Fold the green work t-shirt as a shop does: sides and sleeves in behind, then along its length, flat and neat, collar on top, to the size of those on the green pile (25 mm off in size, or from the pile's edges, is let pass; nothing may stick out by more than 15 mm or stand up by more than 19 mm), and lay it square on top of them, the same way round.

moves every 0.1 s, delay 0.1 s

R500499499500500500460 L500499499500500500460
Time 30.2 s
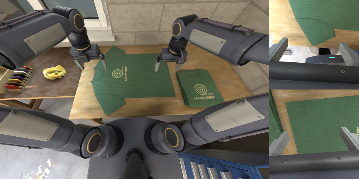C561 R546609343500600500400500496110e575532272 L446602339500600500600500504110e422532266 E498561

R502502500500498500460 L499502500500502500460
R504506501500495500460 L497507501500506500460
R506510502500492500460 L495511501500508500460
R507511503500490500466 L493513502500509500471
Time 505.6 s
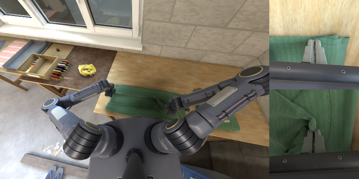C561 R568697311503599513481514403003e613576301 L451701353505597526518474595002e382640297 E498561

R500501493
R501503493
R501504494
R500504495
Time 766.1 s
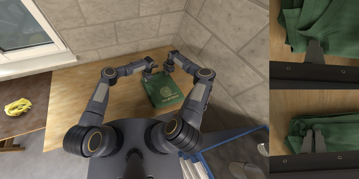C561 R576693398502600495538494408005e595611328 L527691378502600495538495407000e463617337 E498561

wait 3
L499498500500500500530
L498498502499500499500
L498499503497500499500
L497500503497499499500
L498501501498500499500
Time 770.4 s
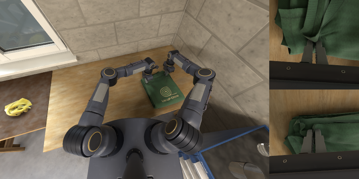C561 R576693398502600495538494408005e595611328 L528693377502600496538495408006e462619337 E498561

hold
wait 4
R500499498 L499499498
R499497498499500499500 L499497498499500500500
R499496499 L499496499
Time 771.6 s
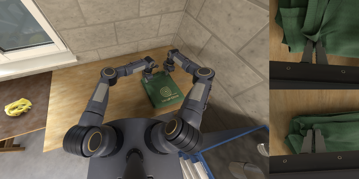C561 R576691398503600492538492408004e593610329 L528691377503600493538493408006e462618337 E498561

R499491500498500499500 L499492500498500499500
R499491501498500499500 L499491500498500499500
R499491501498500499500 L498491501498500499500
R499492501498501499500 L498492501498500499500
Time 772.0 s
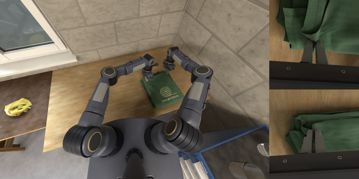C561 R576687399505599489538488408004e591609331 L528687377504599490538489408006e463616337 E498561

R499492501498500499500 L499492501497500499500
R499493501497500499500 L499492501497500499500
R499493502497500499500 L498493502498500499500
R498494503498500498500 L497495503498500499500
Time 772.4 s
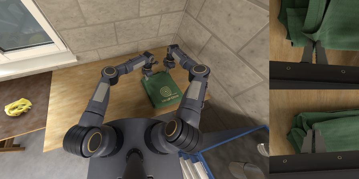C561 R576684400506599485538484409004e587609333 L527684378505599486538485409006e464616336 E498561

R499495503498500498500 L497496503497500499500
R498496502498500499500 L498496502498500499500
R498497501498500499500 L498497501499500499500
L498498501499500499500
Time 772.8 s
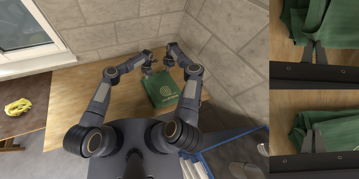C561 R576683401507598482537480409004e581610335 L527682380507598482537481409006e467616336 E498561

R499498500
hold
hold
R499499498
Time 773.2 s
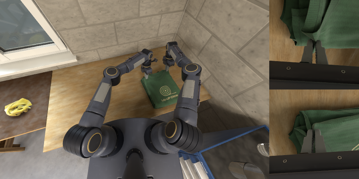C561 R576682402508598480537479410004e579610336 L527682381508598481537480409006e467616336 E498561

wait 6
R499499499
R499499500 L498499500
R499499500 L498499501
R499499500 L498499502
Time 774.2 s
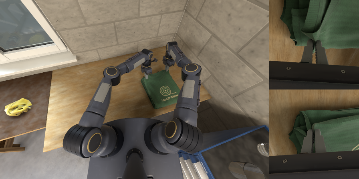C561 R576682402508598481537479410004e579610336 L526682381508598481537480409006e467616336 E498561

R499499501 L498500502
R499499501 L498500502
R499499500 L498499501
R499499500 L498499502
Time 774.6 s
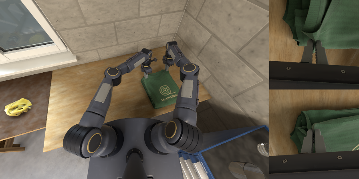C561 R576682403508598480537479410004e577611337 L526682382508598481537480409006e469616335 E498561

R499499501 L498499502
R499499501 L498499501
L498499501
R499499499
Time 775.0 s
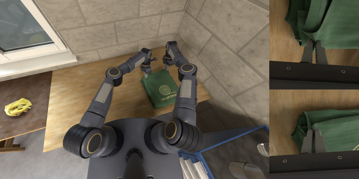C561 R576682404508598480537479410004e575612338 L526682384508598481537480409006e470616335 E498561

L499499500
hold
hold
hold
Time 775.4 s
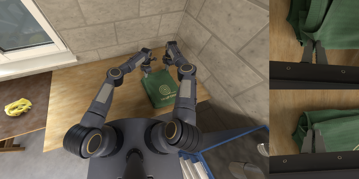C561 R576683404508598480537479410004e574612338 L526682384508598481537480409006e472616334 E498561

hold
hold
R499498498
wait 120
R499500498 L498501498
R499502499501500500500 L498502499501500500500
R498504500 L498503499501500501500
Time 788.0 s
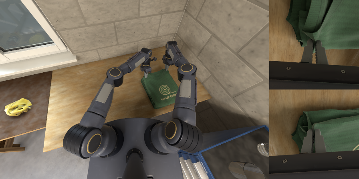C561 R576683404508598481537479410004e574612338 L525683384508598481537480409006e471616335 E498561

R498504500502500501500 L499504499502500501500
R498504500 L499505499
R499504500502500501500 L498505500502500501500
R498506500503500501500 L498506500503500501500
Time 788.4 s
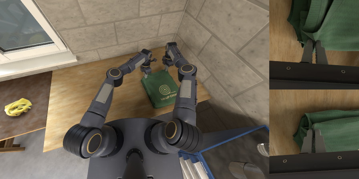C561 R575685405507598483537481409004e575613338 L525685385506598484537482409006e471617335 E498561

R499505500503500501500 L499506499503500501500
R499505500504500501500 L498506499503500501500
R499506499504500501500 L498506499504500501500
R499505499504500502500 L498506499504500501500
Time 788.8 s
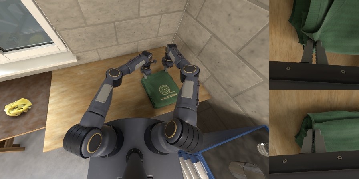C561 R575688405505599488538487408004e579613336 L525688385504599488538487408006e470618335 E498561

R499505500504500502500 L499505499503500501500
R499504500503500501500 L499505499503500501500
R499504499503500501500 L498505499503500501500
R499504499503500501500 L498503500503500501500e498505500
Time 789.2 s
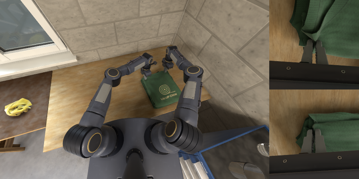C561 R575691406503600492538492408004e583613335 L525691385503600493538493408006e468618335 E498561

R499503499 L499502499502500501500
R499501499501500500500 L499502499
hold
hold
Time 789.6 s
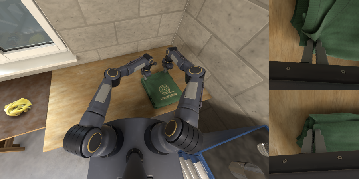C561 R575692406502600495538494408004e585613334 L525691385502600495538495408006e467619336 E498561

hold
hold
R501498499 L498499499
R502496500 L498497499
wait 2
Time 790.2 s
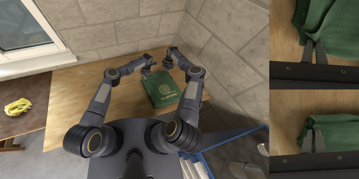C561 R576691406502600495538494408004e585613334 L525691385502600495538495408006e467618336 E498561

hold
R499499500501500500540 L499499499501500501538
R499499501502500501500 L498499501502500501500
R498499504504500501500 L497499503504500501500
R497499506505500502500 L496499505504500501500
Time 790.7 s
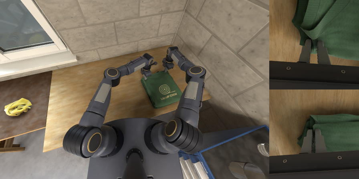C561 R576691407501600497538496408009e586613333 L524691386501600497538497408020e467618336 E498561

R496498506504500502500 L496499506504500501500
R496498506504500502500 L497498506505500502500
R496498505504500501500 L497498505505500502500
R497498503505500501500e506503497 L497498504504500502500
